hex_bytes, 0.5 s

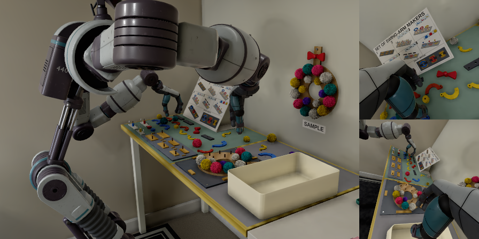R 181 360 1090, -1 100 0, 6 0 100, 49, tips 21 23 153, 33 93 154, 9 93 154. L -64 510 1829, 2 100 6, -79 5 -61, 51, tips 21 -23 153, 34 -94 155, 9 -94 154. Base. Camera 620, -1 29 96, 100 5 0

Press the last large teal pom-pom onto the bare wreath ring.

8008008008008008009638008008008008008008008008002876BD86878984F88F93E800800800800800800800800800800800800
